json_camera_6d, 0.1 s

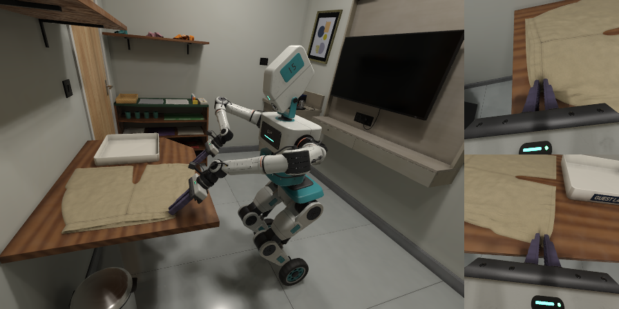R -224 55 1251, -75 66 11, -24 -42 87, 11. L -244 227 877, -74 66 11, -24 -43 87, 11. Base. Camera 611, 7 -90 -42
{"right": {"position": [-0.224, 0.055, 1.251], "rotation": [-0.620, -0.626, -0.474, -0.242, -0.421, 0.874], "gripper": 0.011}, "left": {"position": [-0.244, 0.227, 0.877], "rotation": [-0.624, -0.619, -0.477, -0.243, -0.426, 0.872], "gripper": 0.011}, "base": [0.000, 0.000, 0.000]}

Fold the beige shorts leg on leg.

{"right": {"position": [-0.224, 0.059, 1.254], "rotation": [-0.630, -0.620, -0.467, -0.234, -0.422, 0.876], "gripper": 0.008}, "left": {"position": [-0.244, 0.233, 0.880], "rotation": [-0.633, -0.610, -0.477, -0.244, -0.428, 0.870], "gripper": 0.010}, "base": [0.000, 0.000, 0.000]}
